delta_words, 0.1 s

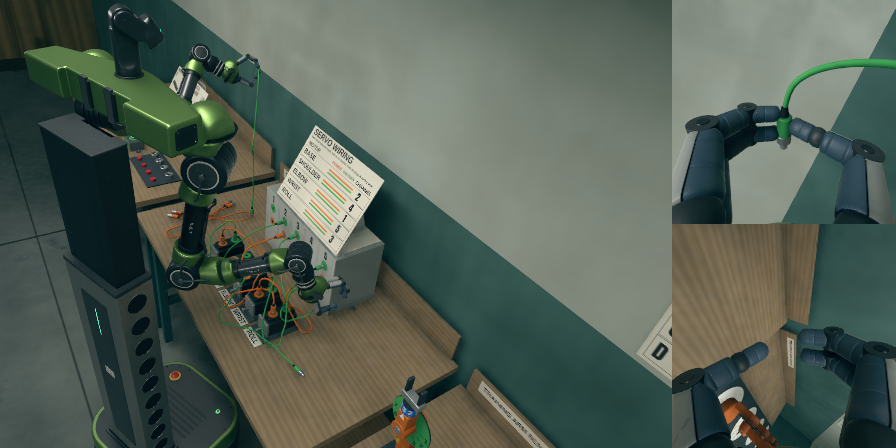R 144 1124 1133, 79 57 23, 47 -81 36, 30, tips 0 -24 129, 12 22 130, -12 23 130. L -219 722 1975, 96 -13 23, 20 94 -29, 7, tips 0 13 128, 12 -12 130, -12 -11 130. Base. Camera 1359, 7 59 81, 99 -11 0

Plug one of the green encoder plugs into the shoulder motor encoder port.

R right 0 tipaway 0t500500500i500500500m500500500 L right 12 down 26 away 27 tipnear 7 ccw 4 tipright 1 close 7t500484490i500515491m500515491 B500500500
